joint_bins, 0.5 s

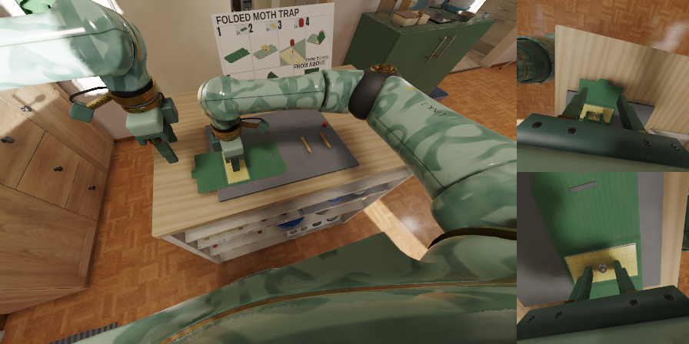R joints 90 19 -89 98 114 -108 23, 467 -42 30, 1 -1 -100, -100 1 -1, 38. L joints 112 28 -97 104 133 -104 17, 467 94 139, 1 1 -100, 100 -2 1, 54. Torso joints 284. Base. Camera 155 -20 445, 52 -16 -84, -29 -96 0

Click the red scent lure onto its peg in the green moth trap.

135 178 136 145 142 121 98 88 128 128 128 128 128 128 128 125 128 128 128 128
